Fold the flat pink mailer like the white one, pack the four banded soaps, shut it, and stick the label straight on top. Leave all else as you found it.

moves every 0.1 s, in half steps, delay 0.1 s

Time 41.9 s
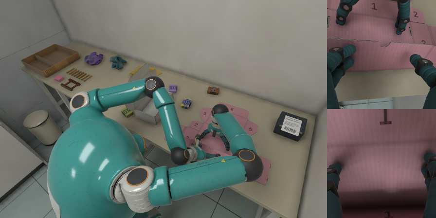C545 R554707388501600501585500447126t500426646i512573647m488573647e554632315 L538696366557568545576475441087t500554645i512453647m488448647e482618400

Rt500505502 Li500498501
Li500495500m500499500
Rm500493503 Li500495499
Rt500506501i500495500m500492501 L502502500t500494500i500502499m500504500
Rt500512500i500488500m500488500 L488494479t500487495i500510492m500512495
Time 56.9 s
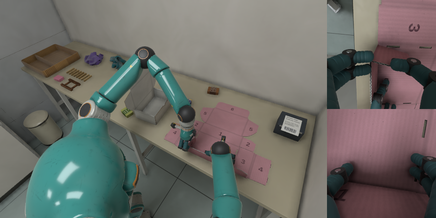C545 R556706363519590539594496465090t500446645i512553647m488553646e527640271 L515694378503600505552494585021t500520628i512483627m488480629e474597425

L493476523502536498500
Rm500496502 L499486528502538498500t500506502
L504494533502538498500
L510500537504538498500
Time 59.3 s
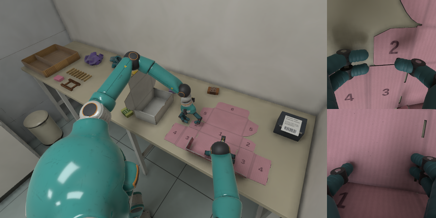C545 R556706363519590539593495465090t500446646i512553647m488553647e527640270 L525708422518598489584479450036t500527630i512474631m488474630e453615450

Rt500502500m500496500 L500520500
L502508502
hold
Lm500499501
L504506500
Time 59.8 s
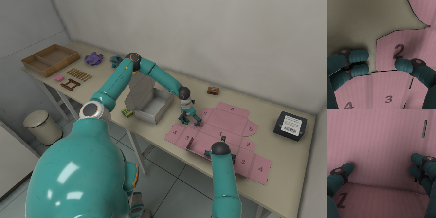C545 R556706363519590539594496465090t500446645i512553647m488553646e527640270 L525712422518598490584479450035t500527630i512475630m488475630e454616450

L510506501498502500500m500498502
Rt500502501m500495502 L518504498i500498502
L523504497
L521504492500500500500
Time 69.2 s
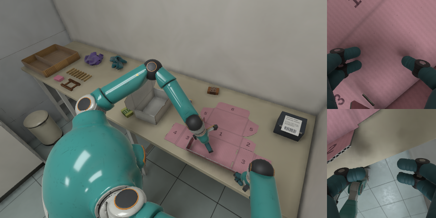C545 R573702321506599509555505417044t500469630i512529630m488530631e538626251 L542706383535593513521506402060t500539638i512462639m488462639e480612423

R491500441498508500500e474480459 L508500451500510500500 B507504522
R493500441500508500500 L507500453498508500500 B507504521
R492498445500508500500 L509500455498508498500 B506504520
R490502449500508500500 L507502458500508500500 B506504519
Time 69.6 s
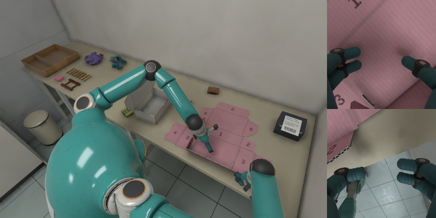C545 R574702321506599509556505417044t500469630i512529630m488530631e540623252 L542706383535593513521506402060t500539638i512462639m488462639e479613423

R491500453500508500500 L507500458500506500500 B505504518
R493500455500506500500 L506500460500506500500 B505504517
R492500461500506502500 L506500466500506500500e511500475 B504503515
R494500465 L505500472500506500500e509496477 B504503513
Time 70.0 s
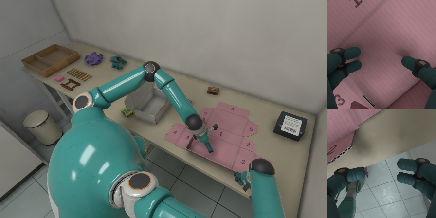C545 R574702322506599509556505417044t500469630i512529630m488530631e540620253 L542706383535593513521506403060t500539638i512462639m488462639e478615424

R495500469500504500500 L505500474500504500500e508500481 B504502511
R497500473500504500500 L504498478500504500500 B503502509
R498500480500504500500 L504500484 B502501507
R498500486 L501500488500502500500 B502501506
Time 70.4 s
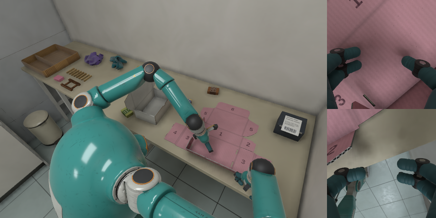C545 R574702322505599509556505417044t500469630i512529630m488530631e539619254 L542706383535593513521506402060t500539638i512462639m488462639e477614423

R497500492 L501500492 B501501504
R498500496 L502500496
hold
hold
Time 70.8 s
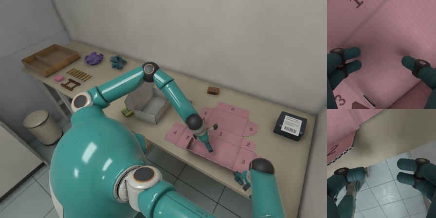C545 R574702322505599509556505417044t500469630i512529630m488530631e539618255 L542706383535593513522506403060t500539638i512462639m488462639e477615423

hold
hold
hold
Le502482484
Le502462466
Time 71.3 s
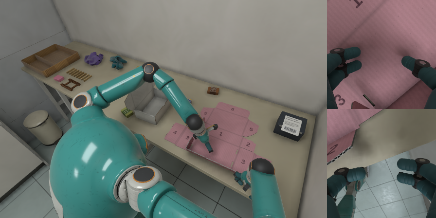C545 R574702322505599509556505417044t500469630i512529630m488530631e539618255 L542706383535593513522506403060t500539638i512462639m488462639e477615423

L500498498e501454456
Le501458452
Le500460450
Le497466457
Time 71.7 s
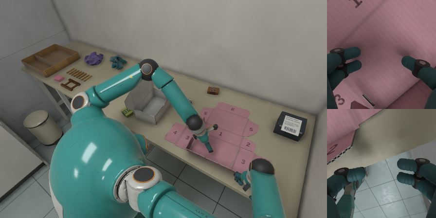C545 R574702322505599509556505417044t500469630i512529630m488530631e539618255 L542706383535593513522506403060t500539638i512462639m488462639e477606414

hold
hold
L500502500
hold
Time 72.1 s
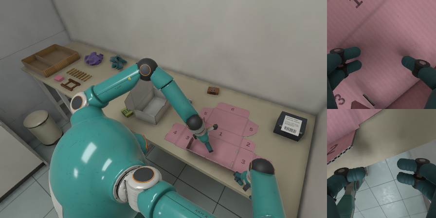C545 R574702322505599509556505417044t500469630i512529630m488530631e539618255 L542706383535593513522506403060t500539638i512462639m488462639e476602409

hold
hold
Re499508494
hold
Re499514492
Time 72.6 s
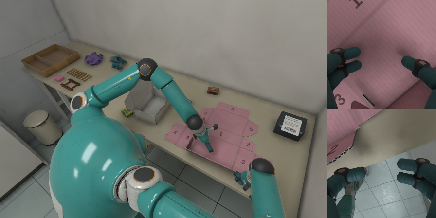C545 R574702322506599509556505417044t500469630i512529630m488530631e539619254 L542706383535593513522506403060t500539638i512462639m488462639e476602409

hold
R498504498e500512496
Re500514496
hold
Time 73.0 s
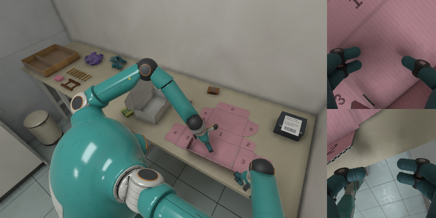C545 R574702322506599509556504417044t500469630i512529630m488530631e539621253 L542706383535593513522506403060t500539638i512462639m488462639e476602409

R500500500502500500500e499518494
Re499520494
Re499518494
R502498500500502500500e500520496
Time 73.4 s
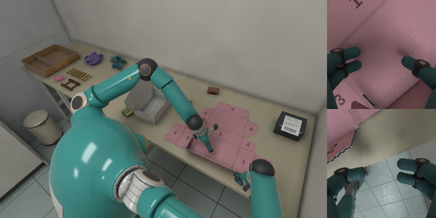C545 R573702322505599509556505417044t500469630i512529630m488530631e539625252 L542706383535593513522506403060t500539638i512462639m488462639e476602409

Re499524492
Re499528492
Re499538490
Re499544492
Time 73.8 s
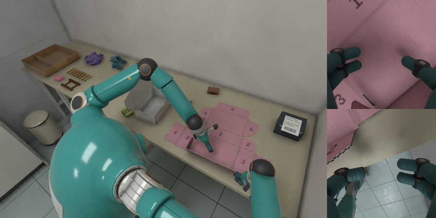C545 R574702322505599509556505417044t500469630i512529630m488530631e539630251 L542705383535593513522506403060t500539638i512462639m488462639e476602409

R500504498500500500500e499552494
Re497556494
Re498568500
Re496572502
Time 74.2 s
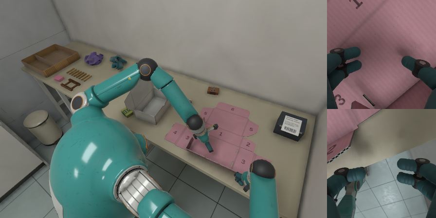C545 R574702322505599509556505417044t500469630i512529630m488530631e538641249 L542706383534593513522506403060t500539638i512462639m488462639e477602409

R500500500e495576508
R500500500500502500500e495572511
Re495544508
hold
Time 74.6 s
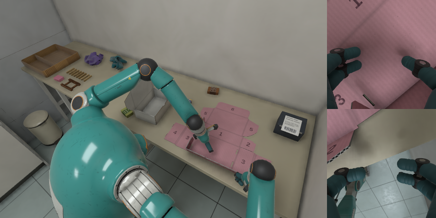C545 R574702322505599510556505417044t500469630i512529630m488530631e537657250 L542706383535593513522506403060t500539638i512462639m488462639e476602409

hold
hold
hold
R500500500 L502512502500502500500
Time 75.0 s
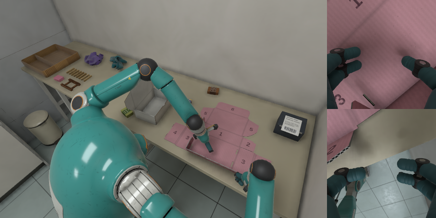C545 R574702322505599510556505417044t500469630i512529630m488530631e537658251 L542706383535593513522506403060t500539638i512462639m488462639e476602409

R500500498498502500500 L502524504
L502528502
R502500504 L502524500
R511500525500502500500 L500520502t500501500
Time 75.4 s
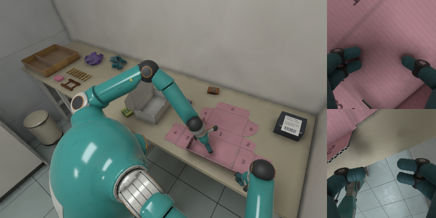C545 R574702321506599509555504417044t500469630i512529630m488530631e537658251 L543709383535593513521506402059t500538637i512462639m488462639e477605409

R523500545500508502500
R525500547500520502500 L498518504t500502501
R518500536500530504500
R511500529498536504500e518498532 L498516502502500500500t500502502m500501501
